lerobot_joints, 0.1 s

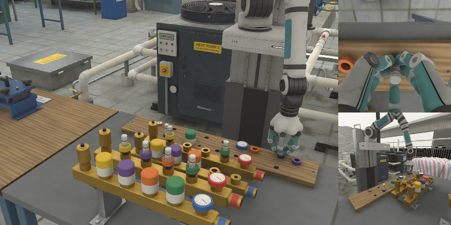R joints -33 51 111 0 18 -3, 450 253 50, 0 0 -100, 81 59 0, 11, tips 0 -13 147, 13 -4 147, 8 11 147, -8 11 147, -12 -4 147. Torso joints 868. Base. Camera 1520 390 712, -78 -43 -45, -49 87 0
{"j1.pos": -32.8, "j2.pos": 51.2, "j3.pos": 110.7, "j4.pos": 0.1, "j5.pos": 17.9, "j6.pos": -3.4, "grip.pos": 7, "thumb_x.pos": 0.0, "thumb_y.pos": -13.3, "thumb_z.pos": 146.8, "index_x.pos": 13.4, "index_y.pos": -4.2, "index_z.pos": 147.0, "middle_x.pos": 8.4, "middle_y.pos": 11.2, "middle_z.pos": 146.9, "ring_x.pos": -7.6, "ring_y.pos": 10.6, "ring_z.pos": 147.2, "little_x.pos": -12.2, "little_y.pos": -3.9, "little_z.pos": 146.7, "t1.pos": 867.7, "forward.pos": 0.0, "left.pos": 0.0, "turn_left.pos": 0.0}

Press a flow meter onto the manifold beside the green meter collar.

{"j1.pos": -32.4, "j2.pos": 47.0, "j3.pos": 112.6, "j4.pos": 0.1, "j5.pos": 20.2, "j6.pos": -3.8, "grip.pos": 0, "thumb_x.pos": 0.0, "thumb_y.pos": -3.4, "thumb_z.pos": 141.4, "index_x.pos": -0.8, "index_y.pos": 0.6, "index_z.pos": 138.7, "middle_x.pos": 0.5, "middle_y.pos": 0.4, "middle_z.pos": 139.3, "ring_x.pos": 0.7, "ring_y.pos": -0.7, "ring_z.pos": 138.8, "little_x.pos": -0.4, "little_y.pos": -0.1, "little_z.pos": 139.1, "t1.pos": 867.9, "forward.pos": -0.1, "left.pos": 0.0, "turn_left.pos": 0.0}
